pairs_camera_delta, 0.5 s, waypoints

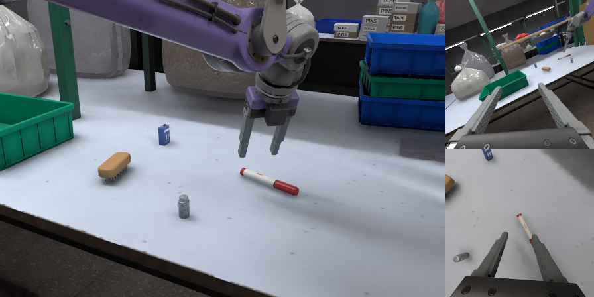R 67 1 825, -12 68 72, 97 -8 23, 52. L -717 -45 562, 61 -20 76, 73 50 -46, 80. Camera 389, 1 -93 -36

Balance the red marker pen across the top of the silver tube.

R: position x=+27 y=+17 z=+28 rotation rx=+0.9 ry=-2.5 rz=-1.0 | L: position x=+0 y=+0 z=+0
